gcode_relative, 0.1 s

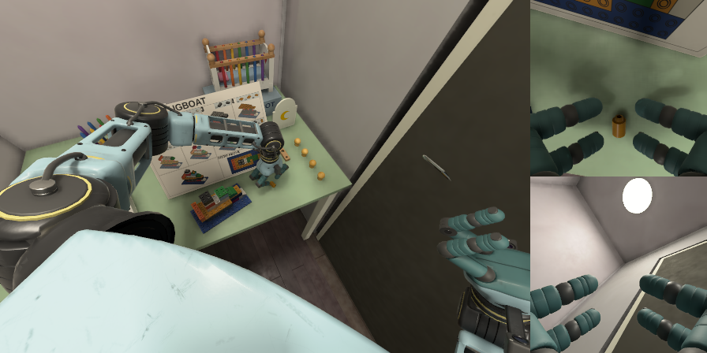R 298 -165 469, 16 50 85, -1 -86 51, 34, tips 19 -25 109, 19 25 109, -19 25 110, -19 -25 110. L 470 212 18, 0 0 -100, 92 -40 0, 26, tips 19 21 109, 19 -21 110, -19 -21 109, -19 21 109. Base. Head 29 57. Camera 112 34 660, 47 26 -84, 48 -88 0

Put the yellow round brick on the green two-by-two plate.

T1 G91 G1 X0.0 Y0.0 Z0.0 A0.0 B0.0 C0.0 S33.7
T2 G91 G1 X0.0 Y-0.3 Z-4.5 A0.0 B0.0 C0.0 S26.0
